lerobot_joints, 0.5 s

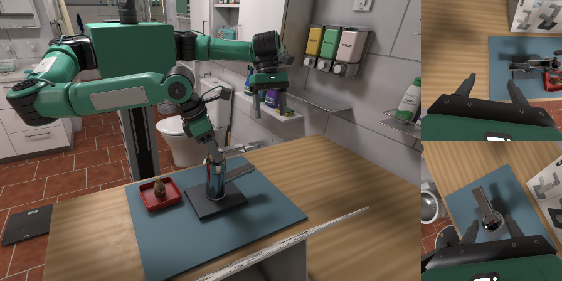R joints 82 16 -76 77 -96 74 -9, 698 47 185, 16 40 -90, 93 -37 0, 61. L joints 85 51 -73 102 -104 84 35, 667 263 241, 39 -10 -92, -25 -97 0, 74. Torso joints 685. Base. Camera 1172 -239 531, -76 43 -49, 49 87 1
{"right_j1.pos": 82.3, "right_j2.pos": 16.2, "right_j3.pos": -76.3, "right_j4.pos": 77.4, "right_j5.pos": -96.1, "right_j6.pos": 74.2, "right_j7.pos": -9.3, "right_grip.pos": 55, "left_j1.pos": 85.4, "left_j2.pos": 51.0, "left_j3.pos": -73.4, "left_j4.pos": 102.1, "left_j5.pos": -104.2, "left_j6.pos": 83.7, "left_j7.pos": 35.1, "left_grip.pos": 67, "t1.pos": 685.5, "forward.pos": 0.0, "left.pos": 0.0, "turn_left.pos": 0.0}

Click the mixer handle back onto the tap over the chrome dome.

{"right_j1.pos": 86.0, "right_j2.pos": 21.4, "right_j3.pos": -73.2, "right_j4.pos": 81.9, "right_j5.pos": -91.9, "right_j6.pos": 79.0, "right_j7.pos": -9.0, "right_grip.pos": 72, "left_j1.pos": 85.4, "left_j2.pos": 50.9, "left_j3.pos": -73.5, "left_j4.pos": 102.2, "left_j5.pos": -104.2, "left_j6.pos": 83.7, "left_j7.pos": 35.1, "left_grip.pos": 67, "t1.pos": 685.4, "forward.pos": -0.1, "left.pos": 0.0, "turn_left.pos": 0.0}
